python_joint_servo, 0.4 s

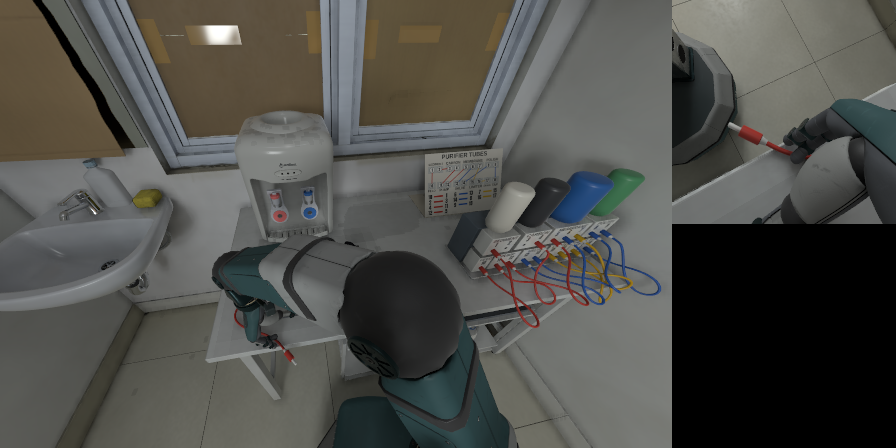R joints -67 24 102 63 -66, 244 373 809, 36 -55 -75, -58 49 -65, 88, tips 15 -8 124, 19 102 125, 2 89 125. Torso joints 437. Base. Camera 22 190 1397, 73 15 -66, 20 -98 0
arm.servo_j([-1.173, 0.416, 1.789, 1.095, -1.152])
arm.gripper.move(0.088)
arm.move_thumb(0.015, -0.008, 0.124)
arm.move_index(0.019, 0.102, 0.125)
arm.move_middle(0.002, 0.089, 0.125)
torso.move(0.437)
base.move(0.000, 0.000, 0.000)

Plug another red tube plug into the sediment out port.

arm.servo_j([-1.175, 0.415, 1.790, 1.095, -1.149])
arm.gripper.move(0.089)
arm.move_thumb(0.015, -0.004, 0.124)
arm.move_index(0.021, 0.093, 0.125)
arm.move_middle(0.005, 0.094, 0.125)
